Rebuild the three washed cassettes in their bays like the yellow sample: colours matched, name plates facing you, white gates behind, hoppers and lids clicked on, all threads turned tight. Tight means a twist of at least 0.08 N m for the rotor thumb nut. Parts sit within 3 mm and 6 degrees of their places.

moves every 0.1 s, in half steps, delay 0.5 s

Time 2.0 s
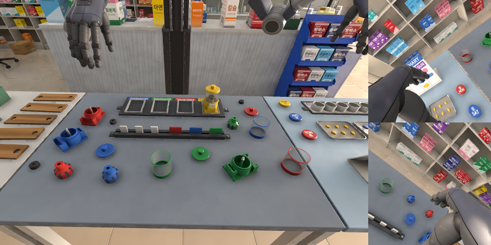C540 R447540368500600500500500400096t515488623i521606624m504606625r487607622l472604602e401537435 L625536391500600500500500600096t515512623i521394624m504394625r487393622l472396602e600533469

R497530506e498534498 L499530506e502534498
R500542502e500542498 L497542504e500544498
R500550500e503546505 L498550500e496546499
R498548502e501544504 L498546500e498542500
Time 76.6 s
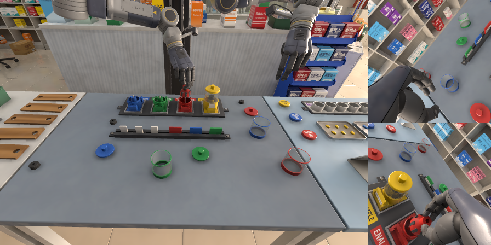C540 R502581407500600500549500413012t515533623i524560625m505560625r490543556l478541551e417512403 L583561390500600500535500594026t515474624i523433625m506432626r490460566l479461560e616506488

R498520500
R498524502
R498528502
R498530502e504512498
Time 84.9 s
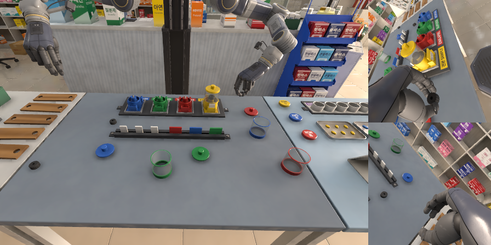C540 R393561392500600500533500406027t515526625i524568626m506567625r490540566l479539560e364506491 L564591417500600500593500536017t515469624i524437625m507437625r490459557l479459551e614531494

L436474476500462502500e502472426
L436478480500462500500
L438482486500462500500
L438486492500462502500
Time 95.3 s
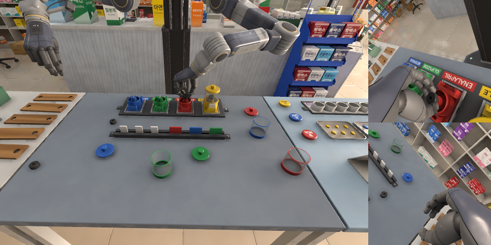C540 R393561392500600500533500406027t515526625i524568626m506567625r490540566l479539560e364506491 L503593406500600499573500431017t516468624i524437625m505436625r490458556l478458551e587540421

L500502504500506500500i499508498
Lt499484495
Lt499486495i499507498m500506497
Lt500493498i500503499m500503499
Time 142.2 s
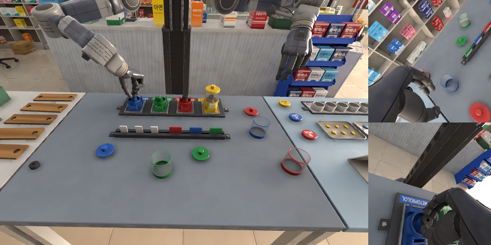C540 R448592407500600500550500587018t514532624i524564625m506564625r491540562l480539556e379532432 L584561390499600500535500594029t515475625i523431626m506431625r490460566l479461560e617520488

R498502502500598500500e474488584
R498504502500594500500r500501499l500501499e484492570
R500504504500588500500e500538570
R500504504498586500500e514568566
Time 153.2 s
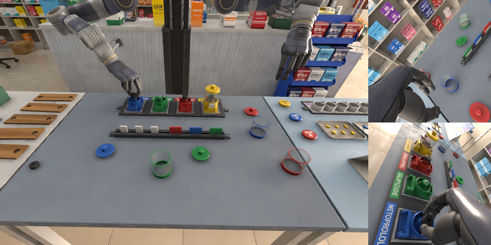C540 R447593408500600501585500448016t516532624i524562625m506565625r490542557l478541551e367542473 L584561390500600500535500594029t515475625i523431626m506431625r490460566l479461560e617520487

R496502500500584502500t502519494m500491497
R496502502500560504500t501511497i499496499m500495499
R496500502502528504500t500501500i501500500m499500500
R496498502t500498500i501502500m500502500
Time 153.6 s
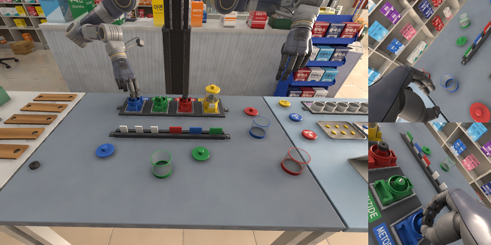C540 R448593407501600500531500405017t515531624i524562624m506565624r490543556l478542551e380564478 L584561390500600500535500594029t515475625i523431626m506431625r490460566l479461560e617520487

R496498502t500497500i500503500m500503500
R496498502500486500500t500497500i500504500m500504500
R498500502500454500500m500502500
R498500502500426500500t500498500i500502500
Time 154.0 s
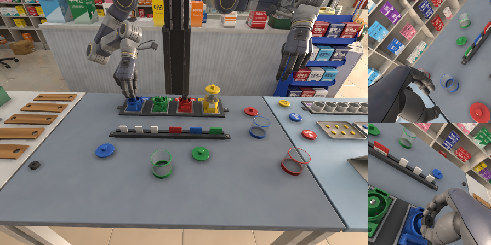C540 R448593407501600499477500403017t515531624i524562625m506565625r490543556l478542551e394577472 L584561390500600500535500594029t515475625i523431626m506431625r490460566l479461560e617520487

R498500504500406500500t500499500
R498500504500398500500t500498500i500502500r500500503l500498504
R498500504500402498500t500498500m500501500r500499503l500499503
R498498500500406496500t500498500i500502500r500498507l501498506e448398472
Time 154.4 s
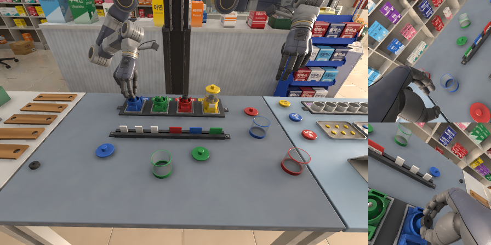C540 R448592407500600500486500401025t515527624i524566625m506569625r490543556l478542551e389573473 L584561390500600500535500594029t515475625i523431626m506431625r490460566l479461560e617520487

R498496498500410498500r500499504l501500503
R500496498498412498500l500500503
R500498500498406498500r500500502l500500502
R500498500500398498500
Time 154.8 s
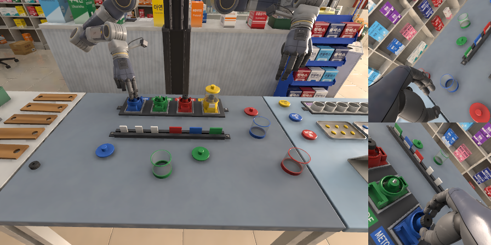C540 R447593408499600501553502415027t515526624i524568625m506569625r490542557l478541553e370549476 L583561390500600500535500594029t515475625i523431626m506431625r490460566l479461560e617520487

R502498500500394498500r500500502
R502500502500394498500t500499500r500500502l501500501
R502500502500394500500e542486394
R500500502500394500500t500501500i499499500m500499500r500499502
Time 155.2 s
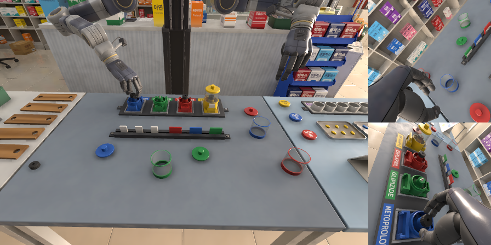C540 R447593407499600500595501469030t515525624i524569625m506570625r490541562l478540557e366537464 L583561390500600500535500594029t515475625i523431626m506431625r490460566l479461560e617520487

R500498502500406500500t501503500r500499501e548480414
R500498502500424500500t500500501i500500501
R498500502500454500500t500504500i500496500m500496500
R498502502500482500500t500504500i500495500m500496500
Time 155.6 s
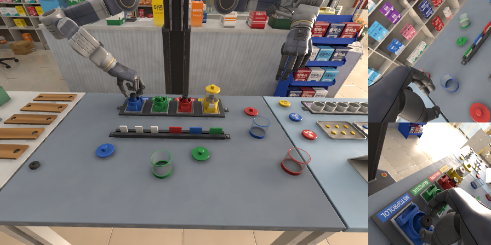C540 R447593407500600500588500547030t515524624i524569625m506570625r490541565l479540559e373537442 L583561390500600500535500594029t515475625i523431626m506431625r490460566l479461560e617520487

R498502502t500505500i500495500m500496500
Rt500504500i500498500m500499500
Rt501511497i499496498m500496498r500501498l500500499
Rt502518494i499492497m500493497r500500497l500500497
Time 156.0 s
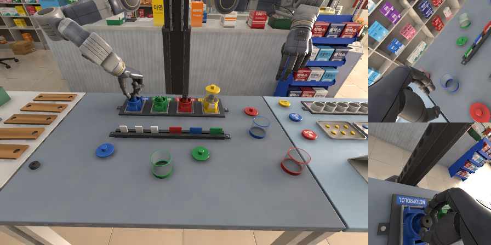C540 R447592407500600500542500591029t515525625i524569626m506569625r490540566l479540559e382534428 L584561390500600500535500594029t515475625i523431626m506431625r490460566l479461560e617520488

Rm500492497r500500497
Rt501517494i499491497m500492497r500500497
R498498502500504500500t501517494i498489497m499490497r500500497l501501498
R498500502500530500500r500500497l501501498e484502520
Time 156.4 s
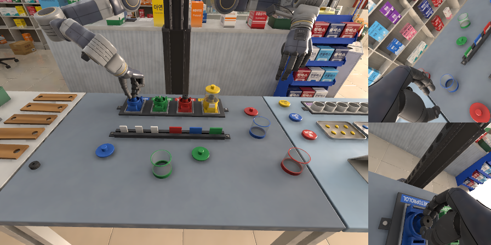C540 R447593407500600500538500593018t515531624i523564625m506565625r490540565l479540558e383534428 L584561390500600500535500594029t515475625i523431626m506431625r490460566l479461560e617520488

R500502502498562500500t502518494r500500497l500501498
R498502502498584500500e456518572
R498502502500598500500t502516495i499492498m500493497r500501497l500500498
R498504502500606500500t502515495l500501498e456516600
R498504502500606500500t502513496i499493498m500494498
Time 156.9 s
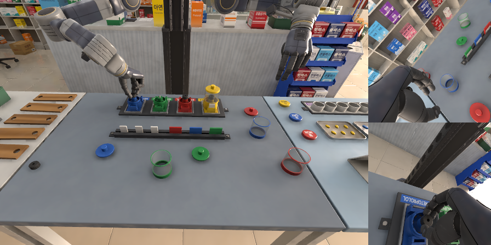C540 R447593407500600501542500591017t515532624i524563625m506564625r490540561l479540555e381534430 L584561390500600500535500594029t515475625i523431626m506431625r490460566l479461560e617520488

R498502502500606500500t502512496i499494498m500495498r499501499l500501498e472506602
R498504502498606500500
R498504502498598502500r500501499e490512580
R498502502500592500500t501514496i498493498m500494498r500502499e504530562
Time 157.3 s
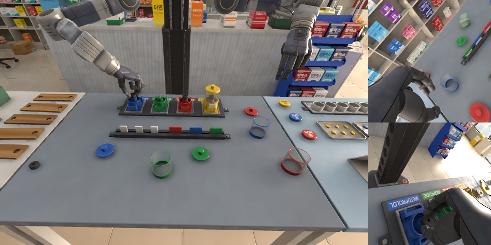C540 R447593407500600501589500545016t515532624i524563625m506563625r490541558l479541553e371538449 L583561390500600500535500594029t515475625i523431626m506431625r490460566l479461560e617520487

R498504502500590500500t502517494i498491497m500492497e518552552
R498504502500590502500t502518494i498490497
R498504502500592502500t502519494m500491497
R498502500500600502500
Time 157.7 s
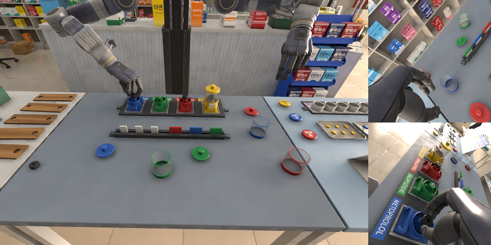C540 R447593407500600500594500467017t515532624i524563625m506564624r490542557l478542551e367539469 L584561390500600500535500594029t515475625i523431626m506431625r490460566l479461560e617520487

R498502500500602502500e594618480
R498502502500588502500t503518494m500492497
R498502502500564502500t502512496i499495498m500495498
R498500502500534502500t500503500i500499500m500499500
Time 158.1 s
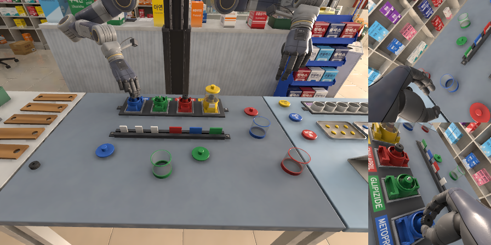C540 R447593407500600501552500414016t515532623i523563625m506564624r490543556l478542551e373555478 L584561390500600500535500594029t515475625i523431626m506431625r490460566l479461560e617520487

R496498504t500499500i500501500m500501500
R496498504t500498500i500503500m500502500
R498498502502490502500t500497500i500504500m500503500
R498500502502460502500t500497500i500504500m500504500
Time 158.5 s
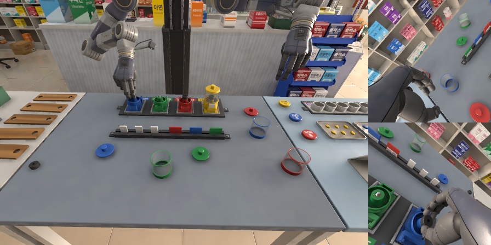C540 R448593407501600500485500401017t514531624i523562625m506563624r490543556l478542551e392575473 L584561390500600500535500594029t515475625i523431626m506431625r490460566l479461560e617520487

R498500502500430500500i500502500m500502500
R498500504500410500500t501498500i500501500m500502500r500499502l500499501
R498500504500400500500t501498500i500501500r500500504l501498505
R496500502500400498500t501498500i500502500r500499505l500499504e424384498
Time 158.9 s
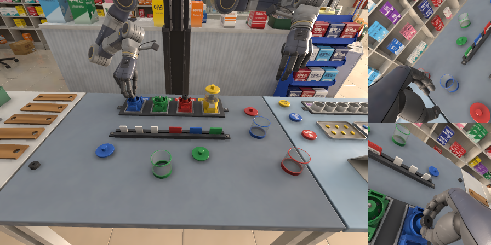C540 R447593407501600500477500403021t514529624i523565625m506565625r490543556l478542551e393576472 L584561390500600500535500594029t515475625i523431626m506431625r490460566l479461560e617520487

R498498502500404498500m500501500r500497505l501498504
R498498500500408498500r500497504l500499504e466416458
R498498498500412498500r500498503l501499504
R500498498500408498500t500499500r500500502l500500503
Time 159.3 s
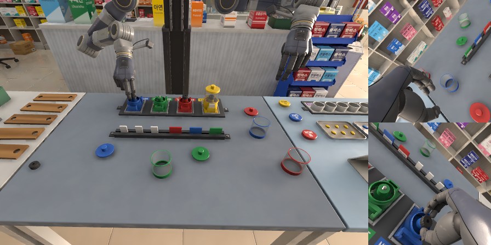C540 R447593407499600501532501405027t514526624i524568625m506568625r490543557l478541551e375557477 L583561390500600500535500594029t515475625i523431626m506431625r490460566l479461560e617520487

R500498500500400498500r500500502
R500498500500396498500
R502498502500394498500r500500501
R502498502500394498500e538488396
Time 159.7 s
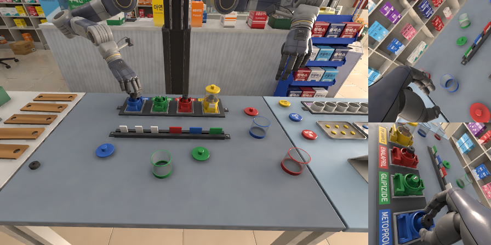C540 R447593407499600501587501450030t515525624i524570625m506569625r490540563l478539557e366538468 L583561390500600500535500594029t515475625i523431626m506431625r490460566l479461560e617520487

R500500502500394500500
R500500502500404500500t500501500i500501500e550480408
R500498502500420500500t501508499i500497500m500497499r500501499l501500499
R498500500500446500500t500504500m500496500r500500501l501500500
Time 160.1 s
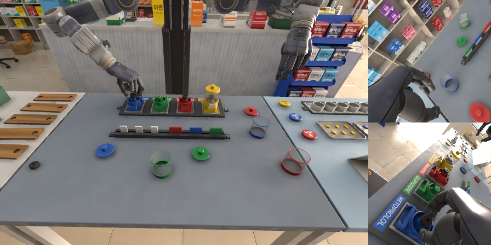C540 R447593407499600500597500524031t515524624i524570625m506570625r490540565l478539559e371538449 L583561390500600500535500594029t515475625i523431626m506431625r490460566l479461560e617520487

R498502502500476500500t500503501r500500501
R498502502t500502501i500497501m500497501l500500501
Ri500497500m500497500
Rt500501499i500501500m501500500
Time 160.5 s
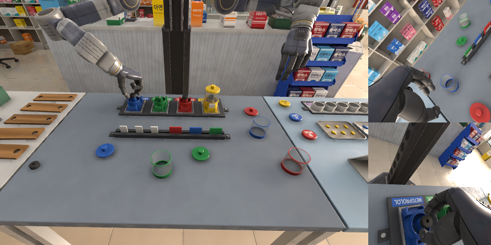C540 R447593407500600501554499584030t515524624i524570625m506569625r490540565l478539559e381534430 L584561390500600500535500594029t515475625i523431626m506431625r490460566l479461560e617520487

Rt500508498i500498499m500497499r500500499l500500499
Rt501514496i499495499m500494498r500500497l500500497
R498500502498518500500t501509498i499496499m500496498l501500497
R498502504498550500500t501508498m500495498r500500497e472506538
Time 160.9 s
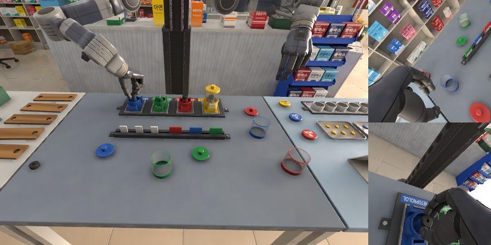C540 R447593407500600501538499593021t515529625i524565625m506565625r490540566l479539560e383533427 L583561390500600500535500594029t515475625i523431626m506431625r490460566l479461560e617520488

R498502504500576500500t501510497i499495499m500494498r500500497l501501498
R498502502500594500500t501513496i500495499m499493498r500500497l500500498e454518582
R498502502500604500500t501515495i500494498r500500497l500500498
R498502504500606500500t501516495i499492498m499492497r500500497l500500498e458514606
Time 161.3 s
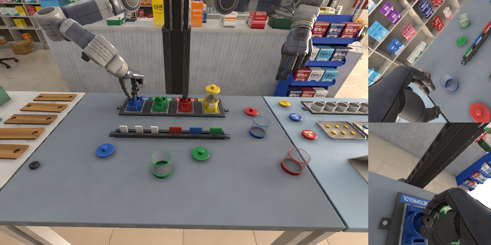C540 R447593407500600500543500590018t515532624i523565625m506565625r490540564l479539557e382534429 L584561390500600500535500594029t515475625i523431626m506431625r490460566l479461560e617520488

R498502504498606500500t502518494m500491497l500501498
R498502502498606500500i499492498r500501498l500501498e476500596
R498502502500602500500t502518494i499491497m500490496r500501498l500501498e486504582
R498504502500594500500t501518494e500522568
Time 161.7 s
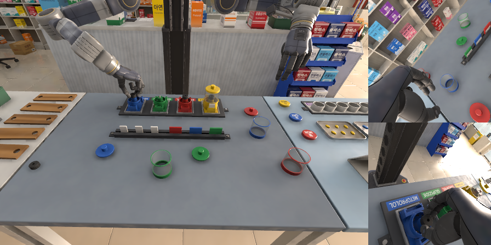C540 R447593407499600501590500543017t515532624i524564625m506564625r490540561l479539555e372537446 L583561390500600500535500594029t515475625i523431626m506431625r490460566l479461560e617520488

R500504502500588500500e512544558
R500502502500590500500t501517495i498492498m500492497r499501499l500501499
R500504502500592502500
R500504502500596502500
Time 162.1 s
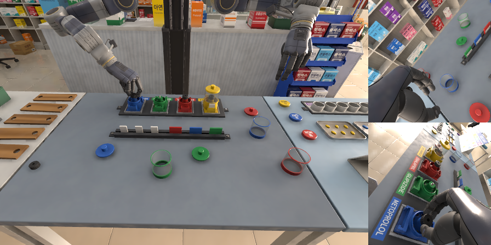C540 R447593407500600501594501465017t516532624i524564625m506564625r491540558l479541552e366538467 L584561390500600500535500594029t515475625i523431626m506431625r490460566l479461560e617520487

R498502500498602502500t501516495i499493498m500493498r500502499
R498502500500594502500t501515495i499494498
R498502500500576502500t501512496i499495498m500495498
R498500502500546502500t501505499i500498500m500497499r500499500
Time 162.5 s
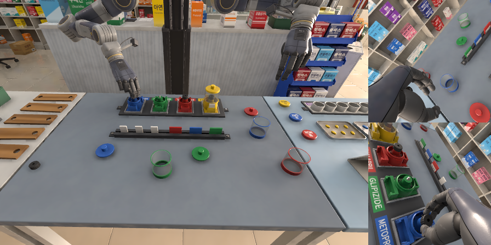C540 R447593407501600501550500413017t515532624i523564625m506563624r490541556l478542551e372552477 L583561390500600500535500594029t515475625i523431626m506431625r490460566l479461560e617520487

R498498502t501500500i500501500m500500499
R496498502502504502500t500498500i500502500m500502500
R498498504502498502500t500498500i500503500m500503500
R500498502500472502500t500497500i500504500m500504500
